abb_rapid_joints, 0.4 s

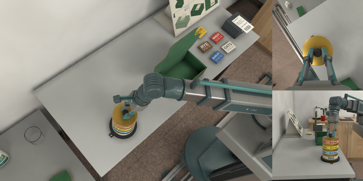R joints -48 101 52 62 5 -80 167, 466 495 178, 17 32 -93, 88 -48 0, 24. Torso joints 595. Camera 230 784 1135, 26 -36 -89, -67 -74 10
MoveAbsJ [-48.2,100.5,51.7,62.4,5.0,-79.6,166.7], vmax, fine, tool0;
g_MoveTo 24.3;
Set_torso [594.7];

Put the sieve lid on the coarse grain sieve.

MoveAbsJ [-48.3,100.4,51.6,62.3,4.9,-79.5,166.7], vmax, fine, tool0;
g_MoveTo 50.4;
